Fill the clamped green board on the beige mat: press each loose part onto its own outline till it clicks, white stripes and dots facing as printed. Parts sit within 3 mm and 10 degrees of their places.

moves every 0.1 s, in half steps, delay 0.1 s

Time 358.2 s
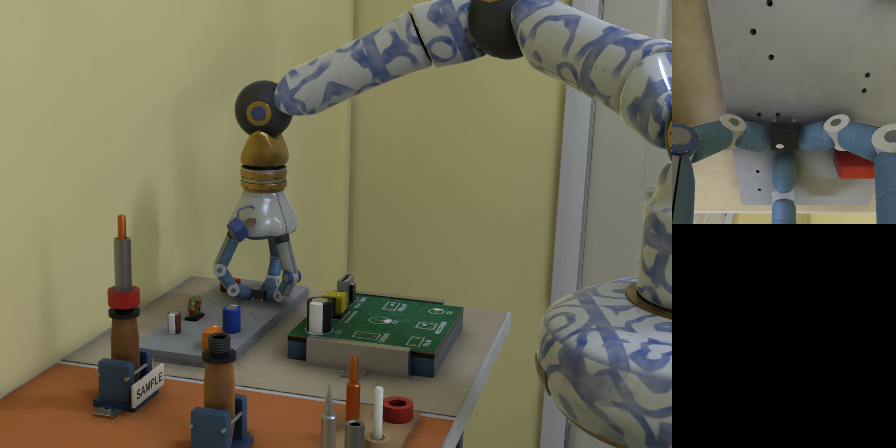C514 R481609589501600500431501572019t500480633i517510633m489507633e554515574

R500494500m504497500
R500490500m504497500
R500490500m505498500
R500490500t500502499i499500500m501500499
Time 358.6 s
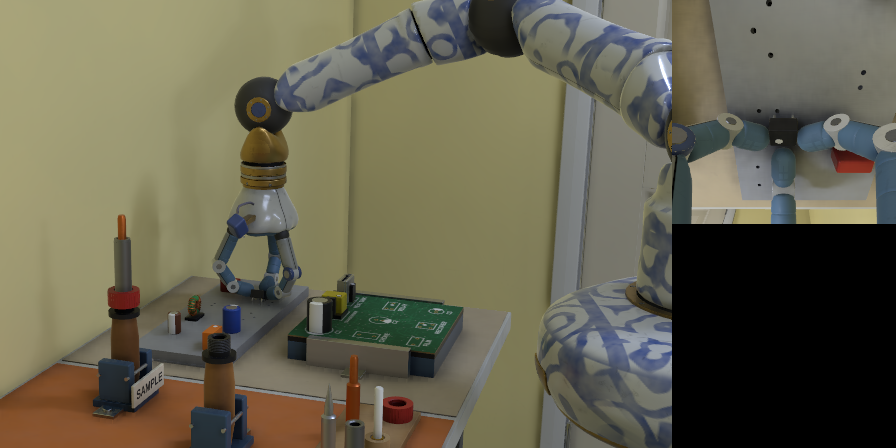C514 R481608589501600500431501572015t500480633i517510632m493503633e554514574

R500492500t500512493i487493491m512494489
Rt500520486i476486479m521488476
Rt500525480i471483469m525485468
Rm516491482
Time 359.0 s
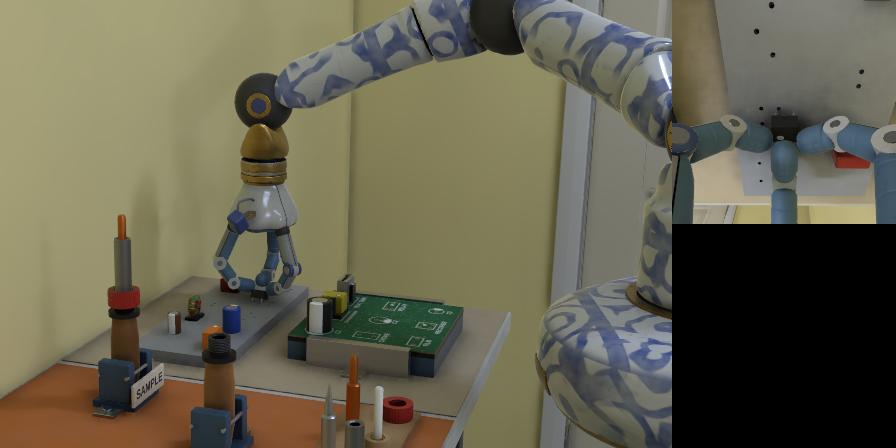C514 R481607588501600500430501572014t500482632i515511632m508496618e554514574

Rt500525480i470480469m505497501
Rt500519485i476483477m499501507
R496498504t500506496i490493494m497501503
R496498504t500499499i500499499m498501496
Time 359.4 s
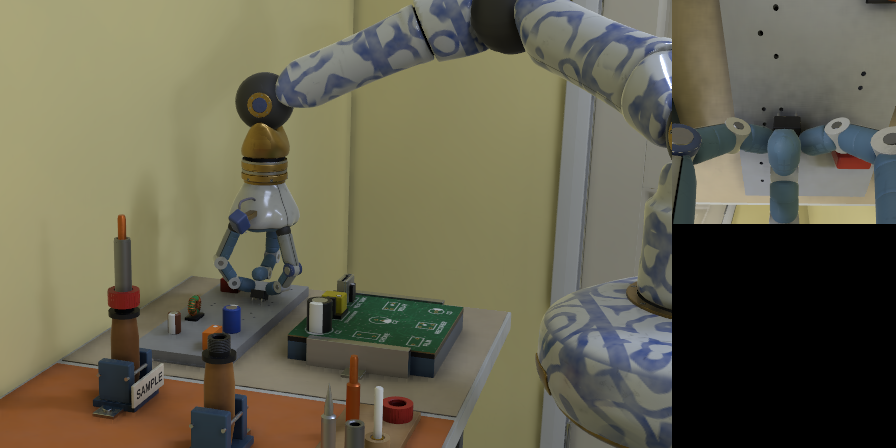C514 R481607588501600500430501571020t500484633i515512633m517490612e554514574

R496496504t500498499i501500499m498501496
R498496502t500498499i503501499m497502498
Rt500498499i504502500
Rt500495499i506503500m488507510
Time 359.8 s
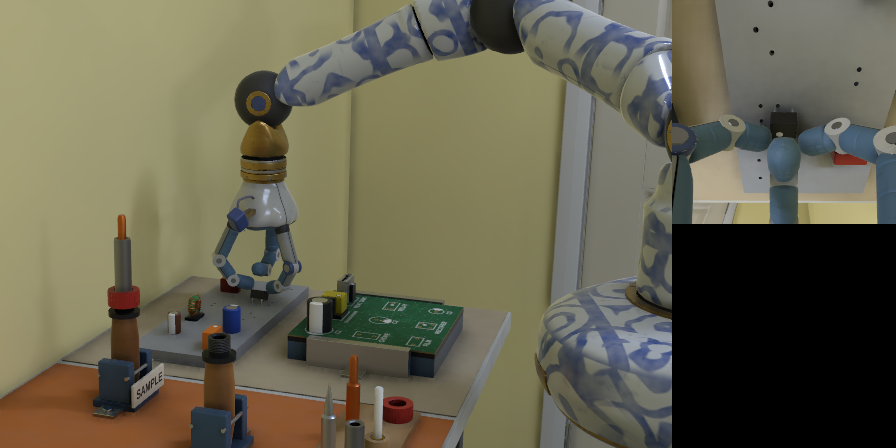C514 R481606589501600500430501572021t500481633i516512632m515491607e554514574

Rt500491500i509503501m475514519
R500502500t500495500i507502501m471517520
R500504498496500502500t500499500i503500501m476514515
R500504496494500502500i499498500m485509508
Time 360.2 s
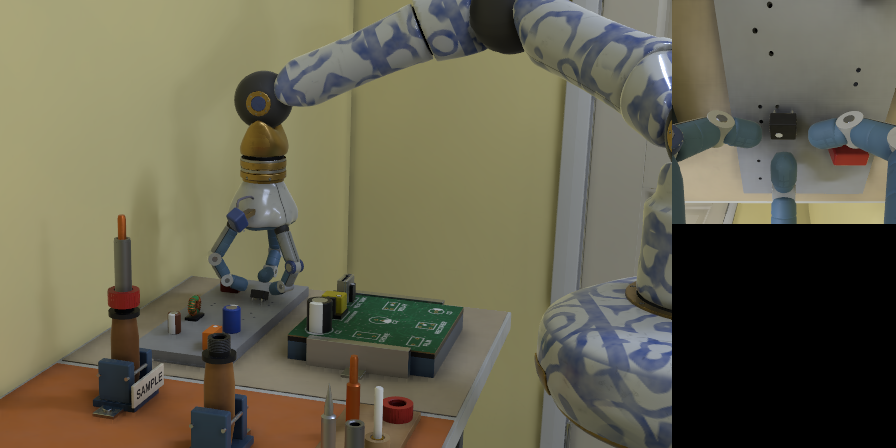C514 R481607588500600499431501572029t500474633i524515632m488507628e555514574

R500506496488500502500i497498500m492505504
R500508494484500505500i498498500
R500508494482500507500m498501501
R500506494484500507500
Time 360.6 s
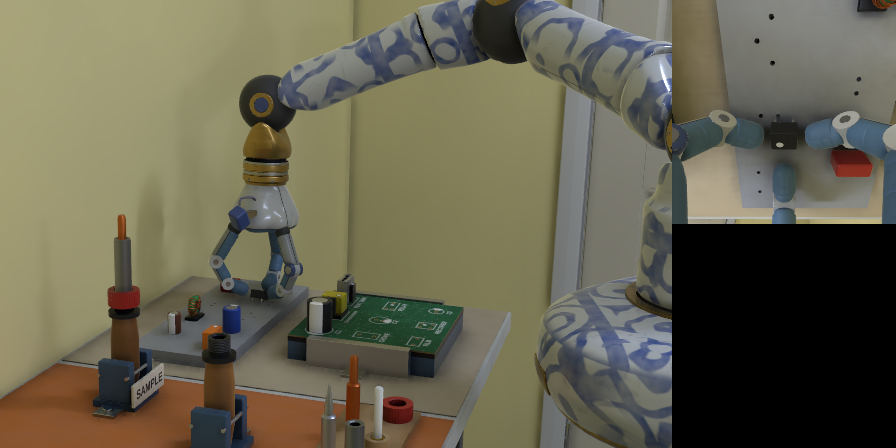C514 R480608587497599489430506572032t500475632i521513632m480512632e556518576

R500504494486500505500
R498504496490500502500m499500501
R500502498
hold
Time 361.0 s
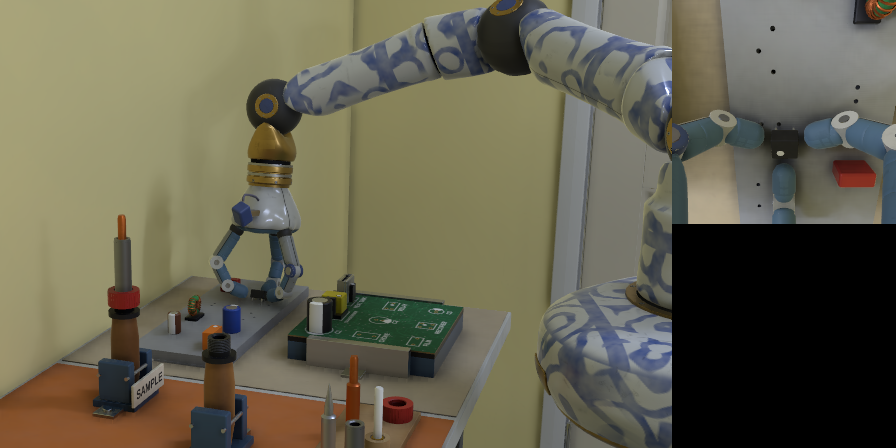C514 R480609586495598482430510571032t500475632i521512632m480512632e557521577

Rm499501501
hold
Rt500503500i498499500m502499501
R498502498t500505500i496498500m504498500
Ri496498500
R498502498t500504500i496497500m504498500
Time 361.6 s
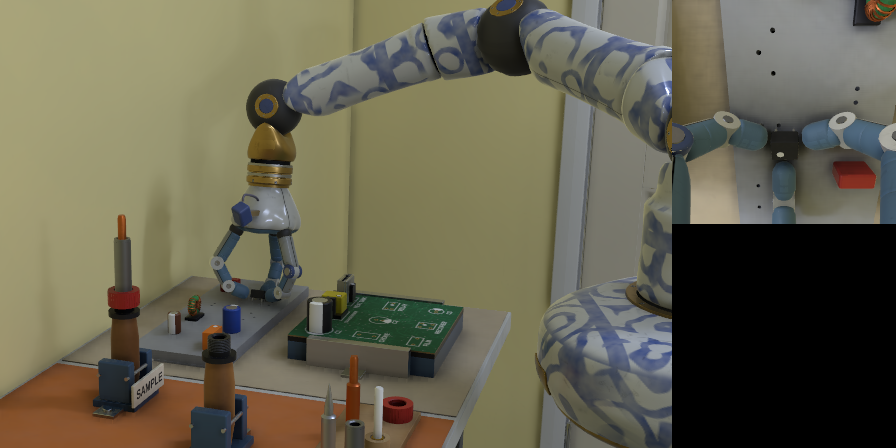C514 R480609586495598482430510571027t500479632i519511633m482510632e557520577

Rt500503500i496497500m504498501
Rt500503500i496497500
Rt500498500i499500500m504498501
Rm504497500
